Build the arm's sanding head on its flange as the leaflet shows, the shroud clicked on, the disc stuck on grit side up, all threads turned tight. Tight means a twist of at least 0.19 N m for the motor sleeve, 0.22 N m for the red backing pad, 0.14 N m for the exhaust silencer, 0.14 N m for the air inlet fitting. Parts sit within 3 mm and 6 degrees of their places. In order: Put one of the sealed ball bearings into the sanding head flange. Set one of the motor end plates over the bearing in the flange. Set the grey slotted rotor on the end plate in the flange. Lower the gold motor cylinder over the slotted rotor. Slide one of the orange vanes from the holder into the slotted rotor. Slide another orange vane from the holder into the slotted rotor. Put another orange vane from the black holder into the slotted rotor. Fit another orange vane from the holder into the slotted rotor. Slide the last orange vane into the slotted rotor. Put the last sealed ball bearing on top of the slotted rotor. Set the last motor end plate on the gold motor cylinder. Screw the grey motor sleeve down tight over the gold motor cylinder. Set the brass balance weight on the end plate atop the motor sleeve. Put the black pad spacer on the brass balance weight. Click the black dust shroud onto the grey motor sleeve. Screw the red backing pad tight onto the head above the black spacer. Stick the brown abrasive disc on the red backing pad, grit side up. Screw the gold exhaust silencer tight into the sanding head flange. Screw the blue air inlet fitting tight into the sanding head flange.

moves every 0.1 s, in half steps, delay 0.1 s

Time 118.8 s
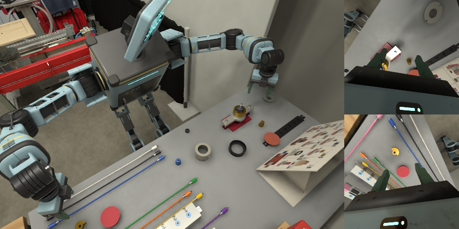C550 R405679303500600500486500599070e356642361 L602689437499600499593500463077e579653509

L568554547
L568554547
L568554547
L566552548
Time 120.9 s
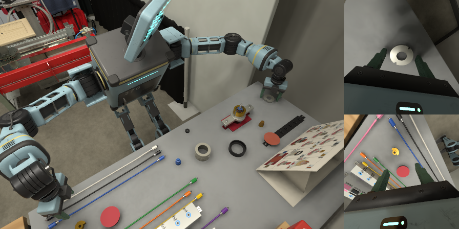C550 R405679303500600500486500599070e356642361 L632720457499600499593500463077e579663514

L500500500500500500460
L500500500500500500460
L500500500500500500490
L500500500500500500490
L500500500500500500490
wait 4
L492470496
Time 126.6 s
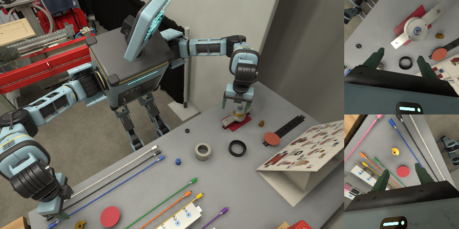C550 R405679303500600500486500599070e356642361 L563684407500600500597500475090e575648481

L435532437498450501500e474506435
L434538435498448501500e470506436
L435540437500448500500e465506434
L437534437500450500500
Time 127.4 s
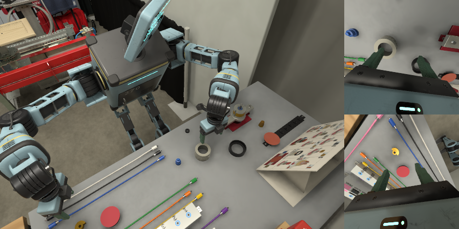C550 R405679303500600500486500599070e356642361 L533699378499600500586500551090e559651451

L467518469498472501500
L484508484e488498489
L494504494
L499500498499500498500
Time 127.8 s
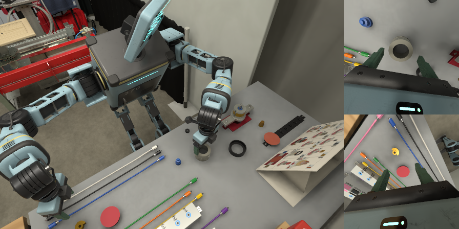C550 R405679303500600500486500599070e356642361 L526704371499600500573500568090e552652444

hold
L501500502500500500500
hold
L500500500
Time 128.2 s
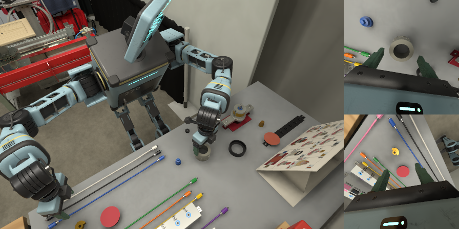C550 R405679303500600500486500599070e357642361 L525704371500600500573500569090e552652444

hold
L500508500500494500500
L500522500500484500500
L500532500500480500500
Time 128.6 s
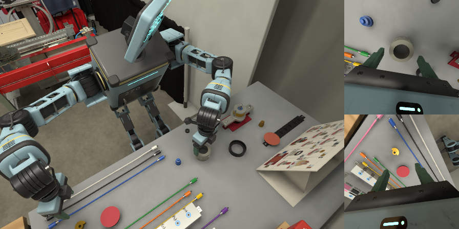C550 R405679303500600500486500599070e357642361 L525705371500600500570500571090e552652444

L499532498500486500500
L500530500500492500500
L500528500
L500520500
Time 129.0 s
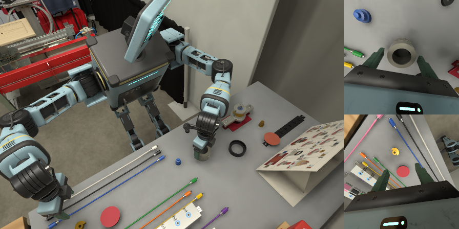C550 R405679303500600500486500599070e357642361 L525712371500600500563500578090e553656443

L500510500
hold
hold
L500500500500500500460
L500500500500500500460
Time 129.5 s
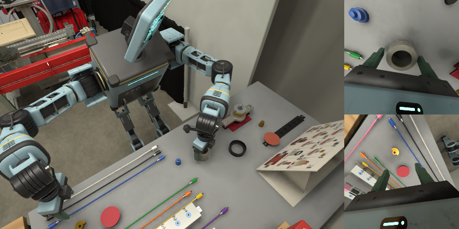C550 R405679303500600500486500599070e357642361 L525714371500600500563500578090e553658443

L500500500500500500460
L500500500500500500460
L500500500500500500490
L500500500500500500490
L500500500500500500490
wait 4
L503472503
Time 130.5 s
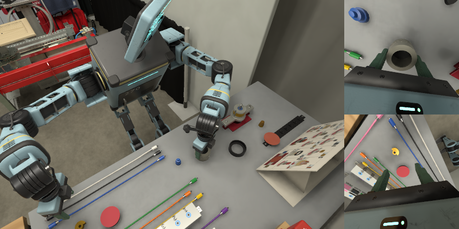C550 R405679303500600500486500599070e357642361 L525714371500600500563500578071e553658443

L510446511500496500500e508466510
L531436530500480500500
L547440548500462500500
L557444557501446502500
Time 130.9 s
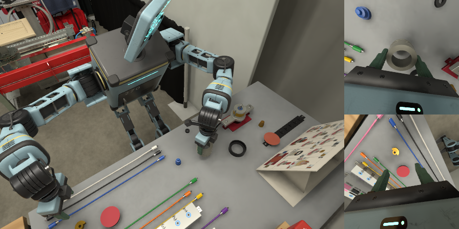C550 R405679303500600500486500599070e356642361 L527707373500600500561500580071e555652447

L559444558501436502500
L559448558500434500500e537468561
L559448558500434500500
L557448559500434500500
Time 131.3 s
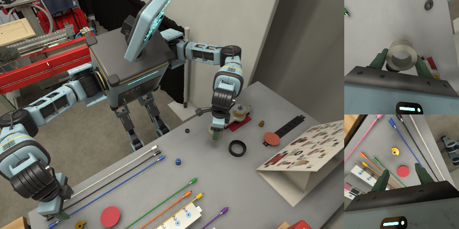C550 R405679303500600500486500599070e356642361 L542693387500600500515501599071e565646460

L559448558502434499500
L561450558502434499500
L562456560500432500500e520478565
L564470565500432500500
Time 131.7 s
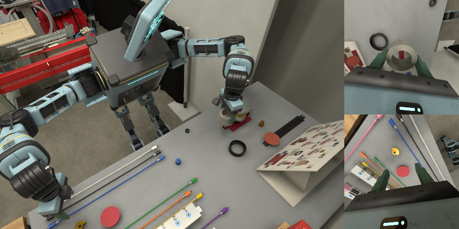C550 R405679303500600500486500599070e356642361 L555682400500600500465500594071e571642474

L567486568500434500500
L568498566500436500500
L564504561500438500500
L544514544500452500500
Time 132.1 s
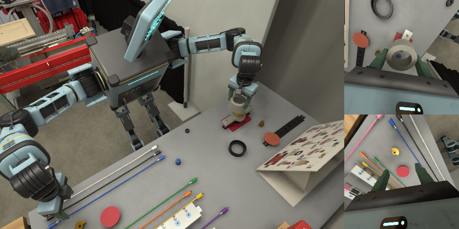C550 R405679303500600500486500599070e356642361 L570678414500600499423500564071e576641489

L525522525500468500500
L511518509502484499500
L503506503
L500500500500500500500
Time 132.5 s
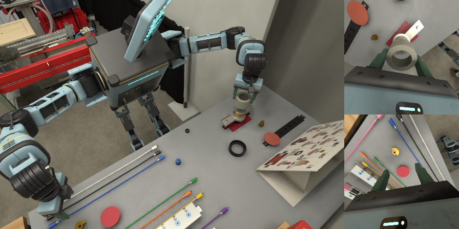C550 R405679303500600500486500599070e356642361 L577682421500600500409500541071e577644496

hold
hold
L500516500e501500502
L500532500e502506506
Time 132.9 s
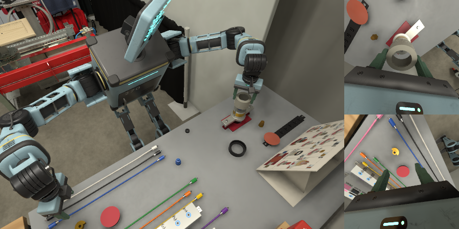C550 R405679303500600500486500599070e356642361 L577682421500600500409500541071e577644496

L500534500e503510508
L500528500
L500520500
L500518500
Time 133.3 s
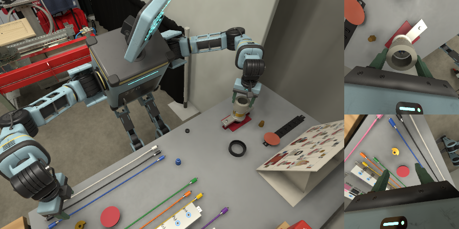C550 R405679303500600500486500599070e356642361 L577689421500600500409500541071e578645497

L500516500
L501514502
hold
L501506502
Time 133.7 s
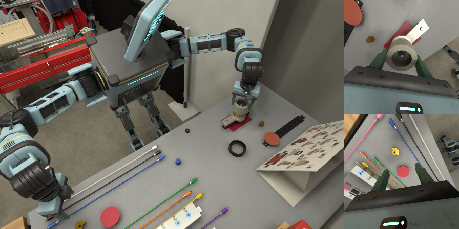C550 R405679303500600500486500599070e356642361 L577692420500600500409500541071e578647498

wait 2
L499504503
L499502503
L497502503
L496500501
L497500499
